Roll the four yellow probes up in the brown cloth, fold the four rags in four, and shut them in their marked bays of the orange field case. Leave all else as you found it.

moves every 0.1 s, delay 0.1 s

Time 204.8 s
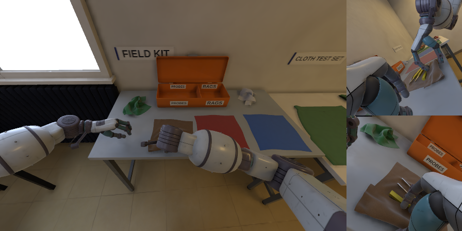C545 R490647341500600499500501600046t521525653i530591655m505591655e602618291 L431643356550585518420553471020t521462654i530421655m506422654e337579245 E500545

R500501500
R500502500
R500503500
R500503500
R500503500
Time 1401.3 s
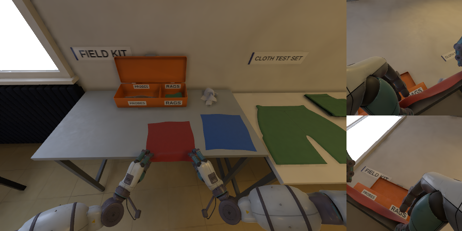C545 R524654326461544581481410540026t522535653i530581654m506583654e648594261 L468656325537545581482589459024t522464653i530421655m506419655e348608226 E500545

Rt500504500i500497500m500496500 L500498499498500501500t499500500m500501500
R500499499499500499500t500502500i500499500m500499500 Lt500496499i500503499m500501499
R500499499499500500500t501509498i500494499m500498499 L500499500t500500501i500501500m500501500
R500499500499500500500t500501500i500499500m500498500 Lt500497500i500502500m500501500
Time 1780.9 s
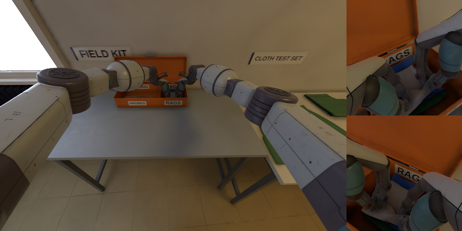C545 R507640444470593479482516597000t523550652i531570654m506569654e579569328 L488641443530593480484484403000t521445651i529433654m507436653e418555331 E500545

hold
Rm500493497
Lm500504498
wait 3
L500499500501500500500
L500497500502500500500
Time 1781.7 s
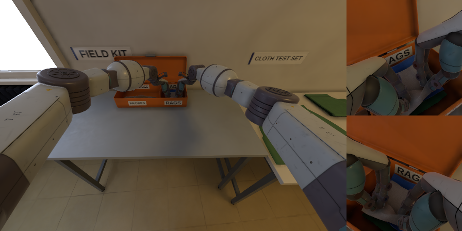C545 R507640444470593479482516597000t523549652i530570654m506569654e579569328 L488641444530593479483484403000t521445651i530433654m506437653e418555331 E500545

L500496500502500500500t502488495i499510496m500502499
R500500500 L500496499502500500500t501498500i499504499m500498501e495491500
L499496500503500500500t500508502i500497501m499493502e495491500
L499495500503500500500i500498501m499495502e494493499
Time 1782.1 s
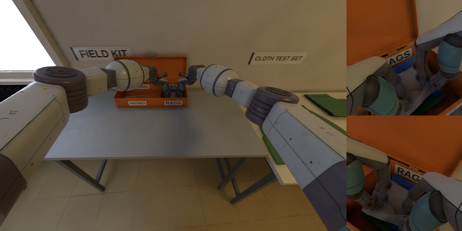C545 R507640444470593479482516597000t523549652i530570654m506569654e579569328 L489639443530594482483486402000t521446651i530433654m506436653e416553331 E500545

L499496500502500500500t500509501i500495500m500493501
L499497500502500500500t500503501i500499500m500499500
L499497501502500500500t500504500i500496500m500496500
L500496502502500500500t501501500i500499500m500499500
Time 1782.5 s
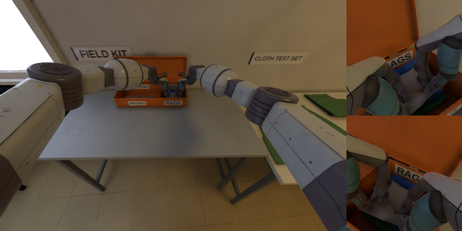C545 R507640444470593479482516597000t523549652i530570654m506569654e579569328 L488638444530594485484490402006t521455653i530429654m506429655e414551330 E500545

L499497504502500500500t501505500i500495500m500496500
L499499505t500501500i500499500m500499500
L500502505t500504500i500496500m500496500
L500505503t500506500i500494500m500494500
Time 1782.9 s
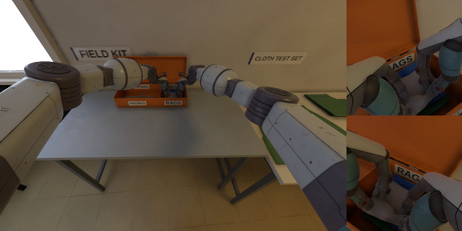C545 R507640444470593479482516597000t523549652i530570654m506569654e579569328 L488637445530595488484493402012t521458653i530426654m506426654e413550330 E500545

L500506501t500509500i500491500m500491500
L499506501t500501500i500499500m500499500
L500506500t500501500i500499500m500499500
L500506500t500504500i500497500m500497500
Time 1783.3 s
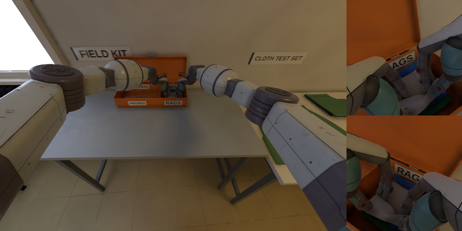C545 R507640444470593479482516597000t523549652i530570654m506569654e579569328 L488639446530595488483492402026t521465653i530419654m506419655e415552330 E500545

L500506500t500508500i500492500m500492500
L500506501t500508500i500492500m500492500
hold
Lm500498500
